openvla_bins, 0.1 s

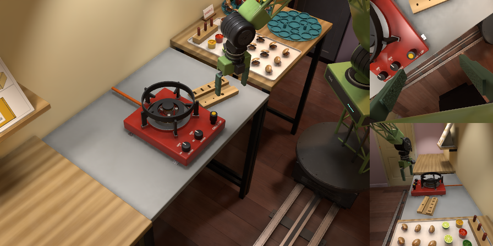R 169 -133 1460, -1 69 72, 87 -36 35, 104. Base. Camera 1998, 0 -69 -72

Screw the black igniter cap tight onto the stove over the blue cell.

129 128 128 128 128 128 255 128 128 128
